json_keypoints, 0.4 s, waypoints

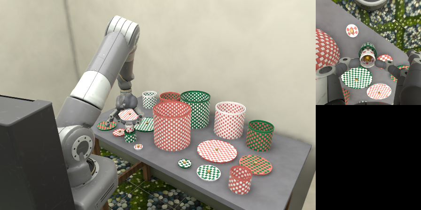R 629 132 102, -1 -1 -100, -20 98 0, 36, tips 0 -33 158, 30 110 167, 0 27 160, -30 110 167. Base. Camera -372 -455 718, 84 35 -41, 37 -93 -3
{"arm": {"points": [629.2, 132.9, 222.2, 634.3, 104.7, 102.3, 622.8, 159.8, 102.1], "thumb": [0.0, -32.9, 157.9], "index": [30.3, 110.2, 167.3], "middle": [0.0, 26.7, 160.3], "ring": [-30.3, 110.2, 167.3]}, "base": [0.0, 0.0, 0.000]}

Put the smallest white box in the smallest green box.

{"arm": {"points": [629.2, 133.0, 220.2, 633.3, 112.2, 100.3, 624.7, 152.9, 100.2], "thumb": [0.0, -30.3, 157.0], "index": [30.3, 110.3, 167.2], "middle": [0.0, 23.6, 159.1], "ring": [-30.3, 110.3, 167.2]}}
